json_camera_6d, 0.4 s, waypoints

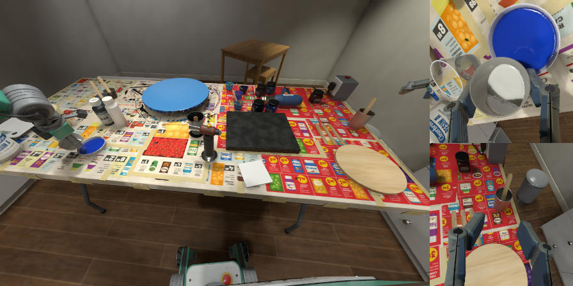R 603 -151 429, 36 -7 93, 89 34 -31, 45. L -556 -10 561, -32 43 84, 81 59 1, 58. Base. Head -4 47. Camera 478, 0 -68 -74
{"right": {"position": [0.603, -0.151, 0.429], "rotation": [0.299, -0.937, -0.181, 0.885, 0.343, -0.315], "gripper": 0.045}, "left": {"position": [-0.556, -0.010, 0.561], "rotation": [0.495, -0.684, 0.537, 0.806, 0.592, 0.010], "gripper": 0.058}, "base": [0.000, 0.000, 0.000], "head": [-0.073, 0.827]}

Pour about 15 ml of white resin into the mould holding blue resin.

{"right": {"position": [0.602, -0.151, 0.429], "rotation": [0.300, -0.937, -0.179, 0.882, 0.344, -0.322], "gripper": 0.045}, "left": {"position": [-0.558, -0.015, 0.567], "rotation": [0.653, -0.474, 0.590, 0.636, 0.767, -0.087], "gripper": 0.055}, "base": [0.000, 0.000, 0.000], "head": [-0.083, 0.825]}
